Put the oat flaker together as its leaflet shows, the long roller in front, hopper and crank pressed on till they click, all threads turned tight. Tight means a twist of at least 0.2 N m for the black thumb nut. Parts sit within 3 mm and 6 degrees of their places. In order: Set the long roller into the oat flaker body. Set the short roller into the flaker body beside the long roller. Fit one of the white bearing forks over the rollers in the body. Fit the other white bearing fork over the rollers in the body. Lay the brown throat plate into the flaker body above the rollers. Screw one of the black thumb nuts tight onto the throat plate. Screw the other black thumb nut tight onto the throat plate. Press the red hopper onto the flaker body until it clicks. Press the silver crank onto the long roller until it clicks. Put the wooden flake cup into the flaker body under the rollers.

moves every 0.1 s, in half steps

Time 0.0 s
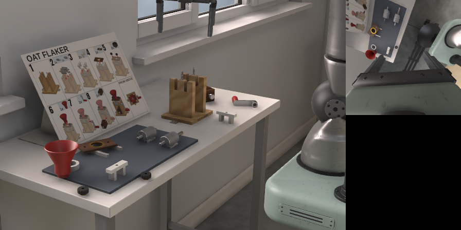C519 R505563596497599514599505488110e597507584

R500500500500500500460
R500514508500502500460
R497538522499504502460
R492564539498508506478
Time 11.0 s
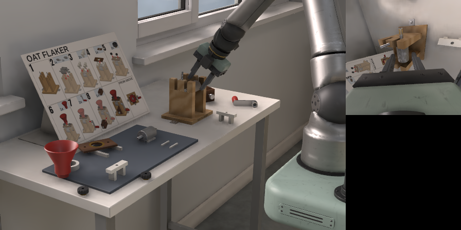C519 R518625706454584530571555455046e586520633

R513440458509484490540
R492448445516472484540
R475462433519464479540
R460482427523458474520
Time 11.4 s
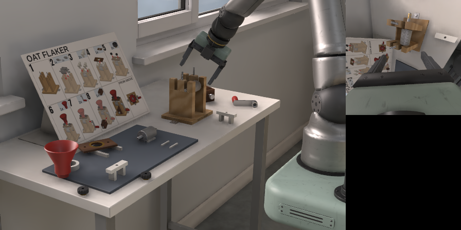C519 R515615693458586531585549480106e586514618

R452502420526452470500
R446518418527444473500
R447530416525438474500
R447538416524436478500
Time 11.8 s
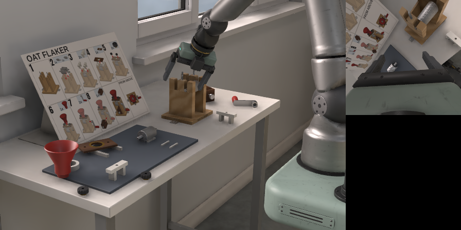C519 R504619675463587531591529528106e581512611

R445544416522434482500
R443548413522434482500
R443552413522436482500
R444552418520444483500
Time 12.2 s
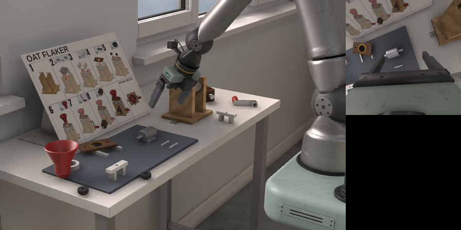C519 R493629658460588527572512568106e572514610

R451552430517456486500
R461546456511474491500
R474536482506488495500
R488520498
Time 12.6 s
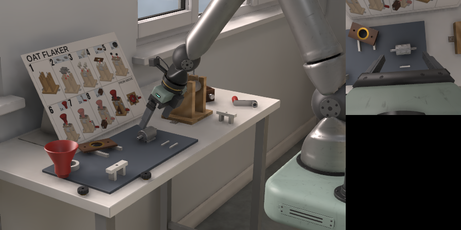C519 R484639648461588526556500583106e560518607

R496508501
hold
hold
hold
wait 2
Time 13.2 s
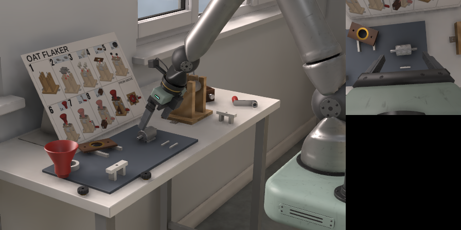C519 R484640648461588526556500583106e559518607

R494516505500498500500
R488532511
R485540514
R484538512
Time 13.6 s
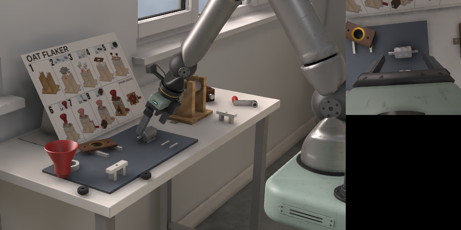C519 R482645650461588526555500584106e553522609

R484536510
R487530508
R492516506
R497506501
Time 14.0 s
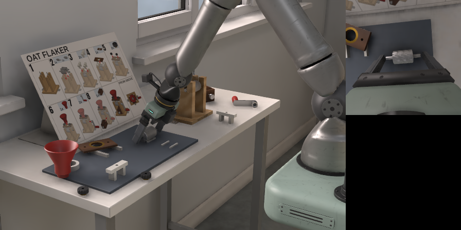C519 R479652652461588526555500584106e547526610

hold
R500500500
hold
R500500500500498500480
hold
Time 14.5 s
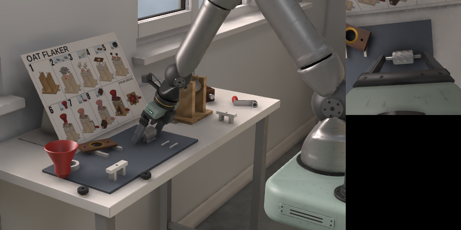C519 R479652652461588526554500584104e547526610

hold
hold
hold
hold
R501480503
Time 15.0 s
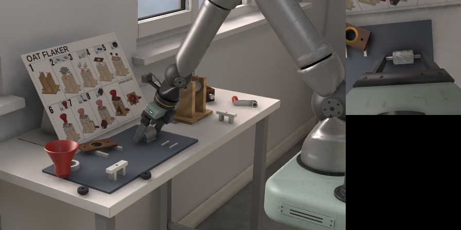C519 R479652652461588526554500584094e547526610

R503458505
R509432519499500502500e561470519
R515416534501500503500e576468524
R522410551e585470529
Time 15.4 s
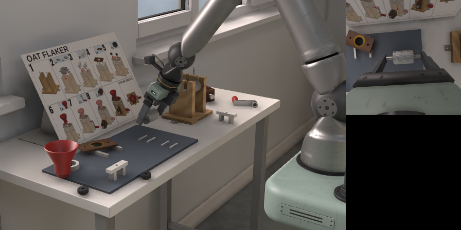C519 R480639656460588526554500584094e559520614

R528414563503500503500e581478528
R532420571503502503500e576484530
R535424576504502501500e570490530
R538430581505502497500e565498533
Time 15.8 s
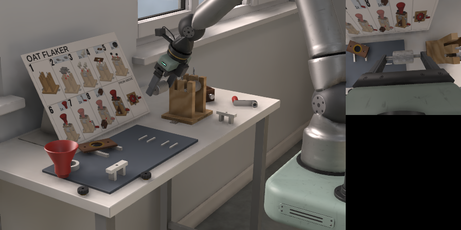C519 R488620673460587529555498584094e576516621

R538434585507502498500e563504534
R540440588506502502500e563508541
R540446588503500505500e564514549
R540460588502500507500e569526561
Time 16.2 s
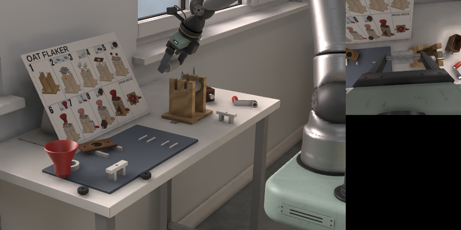C519 R496608690460586531555496583094e590518630

R538478587501500509500e572540573
R535500582499498510500e568552578
R533518575499498510500e563562578
R528536559e551562571
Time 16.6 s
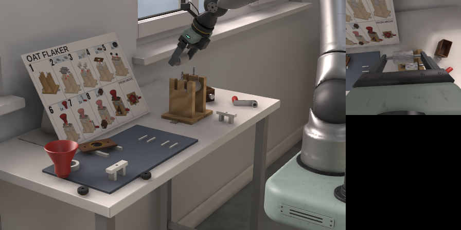C519 R504609710454583531555500584094e605529647

R520546544501500504500e537558558
R509548524e521544540
R505544510501500503500e507526523
R500526500
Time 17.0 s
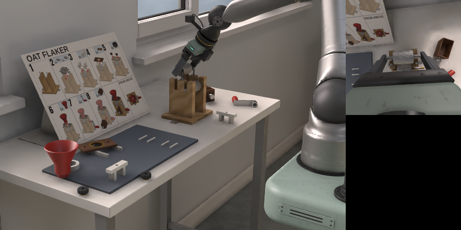C519 R506619715452582531555500584094e610539656

R501508498
hold
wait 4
R500500500
hold
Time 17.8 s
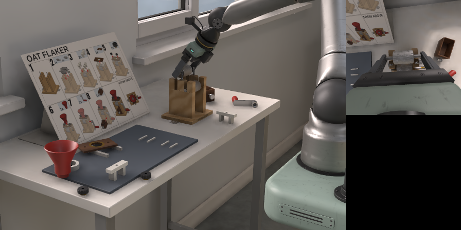C519 R506620714452582531555500584094e609539657

R500502500
R500506500
R500510500
R501510498
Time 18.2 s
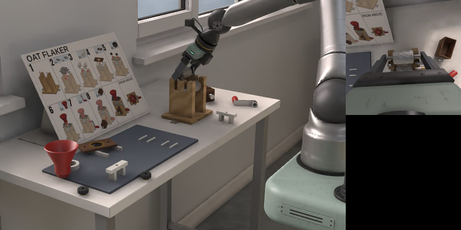C519 R506621715452582531555500584094e609540657

R501508498
R500508500
R500508500
R501508498
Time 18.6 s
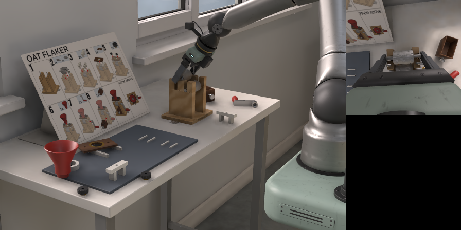C519 R506624715452582531555500584094e608540658

R501508498
R500508500
R502508501
R502508501
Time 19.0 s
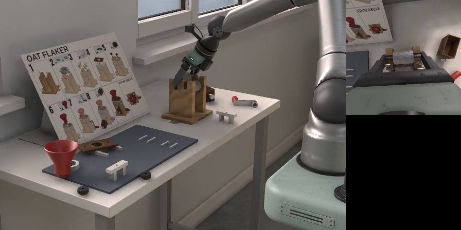C519 R506627714452582531555500584094e608541658

R500508500
R501508498
R501510498
R500510500
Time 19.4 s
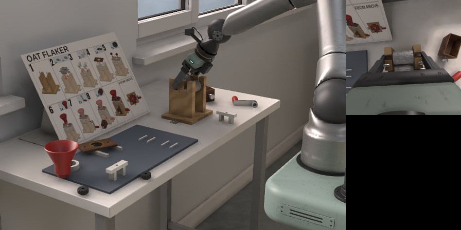C519 R506629714452582531555500584094e607541659

R500508500
R501508498
R501508498
R500508500
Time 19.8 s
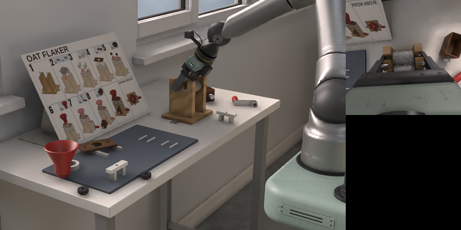C519 R506631714452582531555500584094e606542659

R502506501
hold
hold
R500502500498500499510
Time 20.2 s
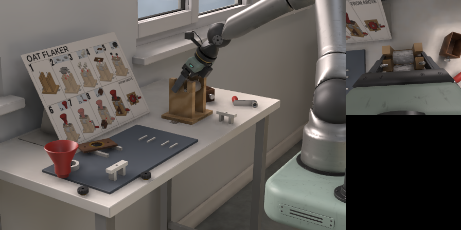C519 R506632714452582532555500584097e606542659

hold
hold
hold
R500486500
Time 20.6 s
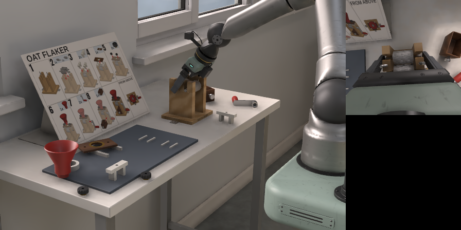C519 R506632714452582531555500584104e606542660

R500460500
R494434505
R484418512
R479420512500502500460
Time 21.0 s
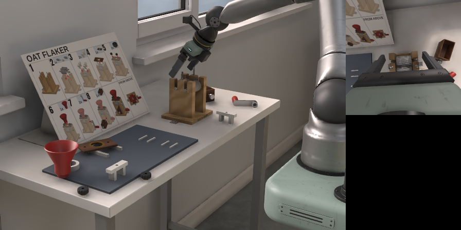C519 R504617716452582531555500584104e608540658

R482432509502502501460
R494448494503500499460
R512460474501500498462
R534466450501502496500
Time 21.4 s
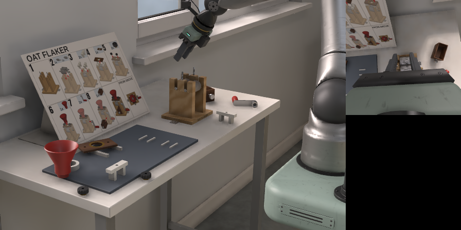C519 R504607714453582532555499583033e608536654

R555474425502504494500
R567486414e548446421
R569500419499502496500e560468437
R569514434e558482449
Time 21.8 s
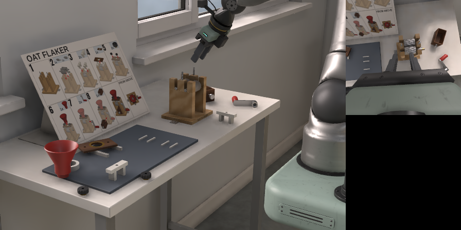C519 R519604695457584534557496582033e618525638

R567526446499502497500e550486453
R565540460497502501500e542492461
R560554477e535500475
R561568494499500504500e530506492
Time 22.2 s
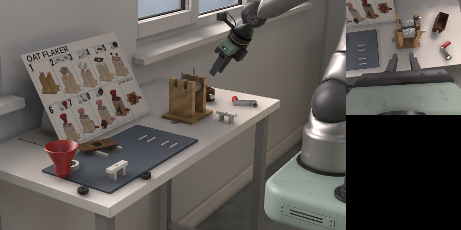C519 R533614688456583534558497581033e628523629

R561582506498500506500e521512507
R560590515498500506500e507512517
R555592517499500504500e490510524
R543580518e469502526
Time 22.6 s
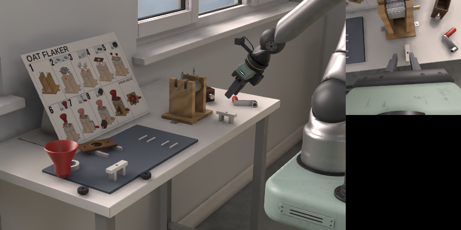C519 R546633691453582533558500581033e629525632

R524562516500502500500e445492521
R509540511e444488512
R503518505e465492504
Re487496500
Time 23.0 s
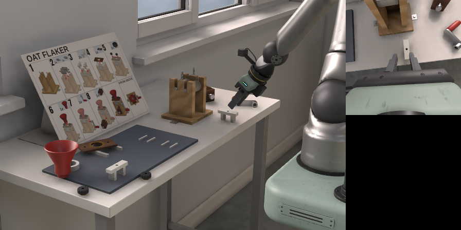C519 R547641693453582533559501581033e620524635

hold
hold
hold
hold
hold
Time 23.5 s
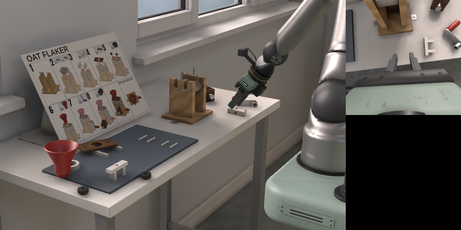C519 R548641693454582534559500581033e619524635

R496500505492514506540e505506506
R493500510481530513540e509510511
R491500514473544519540e508512513
R490498513468554521500e504510514
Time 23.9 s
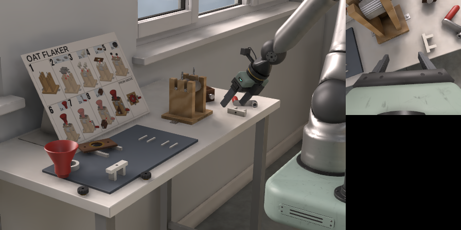C519 R546641696453582533576519562082e621525637

R490498513466558523500
R490498513466560523500
R490500512464560522500
R490498512466560523500
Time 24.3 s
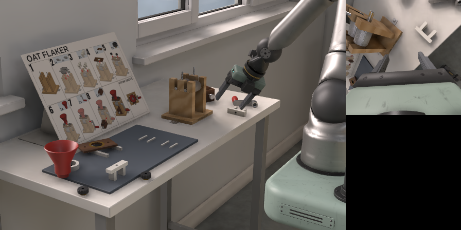C519 R544640698454583531589544514082e620527640

R492498512466560523500
R492498512466560523500
R494500513466560523500
R493500510466558523500
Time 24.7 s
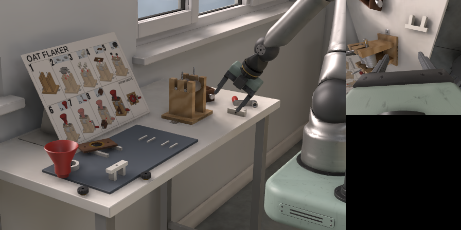C519 R542640701454583531574555461082e618527641

R491500510464558520500
R492500512464560520500
R490498512466560521500
R492498512466560521500
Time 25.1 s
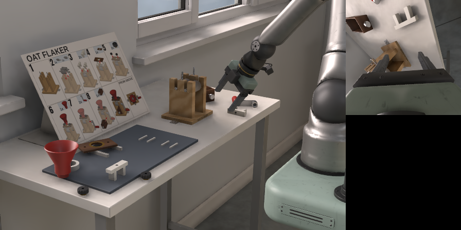C519 R540640703454584529537548421082e615527642

R493498510464560520500
R492500512464560520500
R492498512466560521500
R492500512466560521500
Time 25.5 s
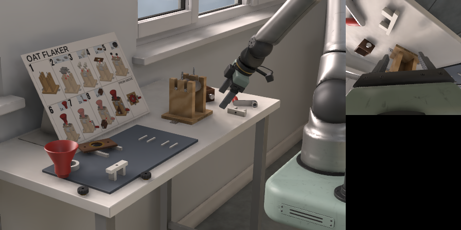C519 R538640706454584528489526404082e612527643

R490498513467558519500
R489500515470554516500
R490500512475542513500
R493498508482530509500
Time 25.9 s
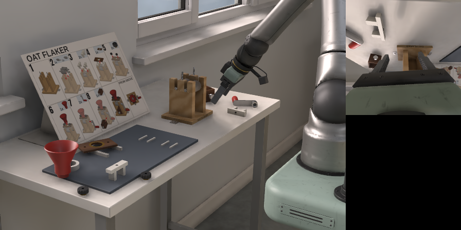C519 R536639709454585527453502412082e607527644

R498500506492516506500
R499500502497506501500
hold
hold
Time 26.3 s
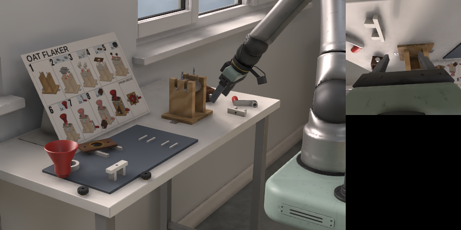C519 R536639709454585527449500414082e605527644

hold
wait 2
R521490515489512501500
R541480530477528501500
R555474538467544498500
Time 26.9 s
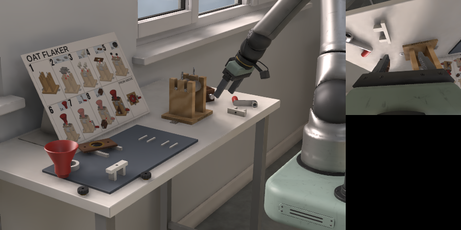C519 R542637713458588523437490423082e605526643

R558472543461554496500
R550474547461558496500
R539478550462558494500
R513486546467554492500
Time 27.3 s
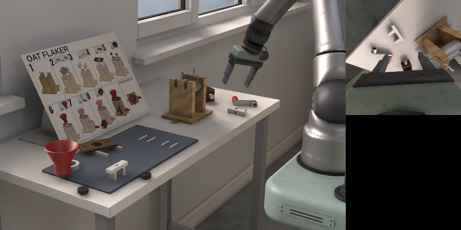C519 R551632723468594514413476457082e597527644

R489494541471552491500
R464500529472556489500
R445502516471562487500
R430502503471566485500
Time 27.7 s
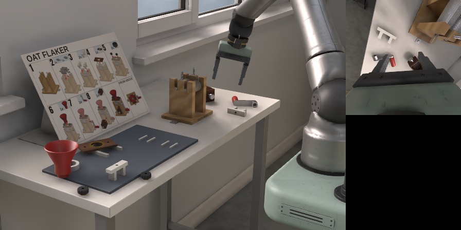C519 R543631729481598502402481510082e583534650

R427502492474566483500
R429504486478560483500
R433510485482550484500
R451520489488532490500
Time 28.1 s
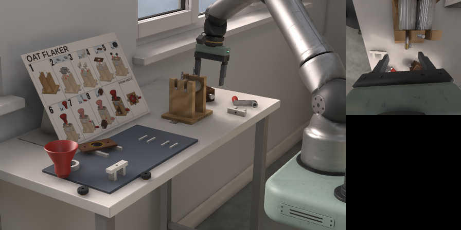C519 R527633726492599492414497550082e567542653

R471526493495516496500
R489520495498506499500
R496508499500502500500
R500502500
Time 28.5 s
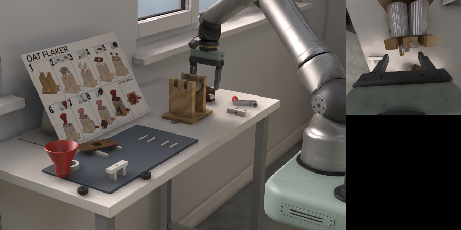C519 R525636726493599491416499555082e564545654

hold
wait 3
R527500502506500495500
R555500505514502490500
R586498508525504481500
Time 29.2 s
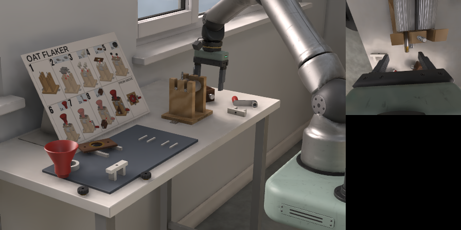C519 R529636726495600494416499555082e565542652

R603500507534504473500
R602498496536504471500
R592496487536504473500
R568496475531504474500
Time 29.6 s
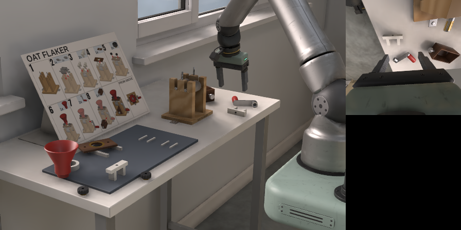C519 R550636726513597518418501557082e564531639

R545498464528504477500
R518506457525504481500
R498512453525504481500
R471520451528504477500
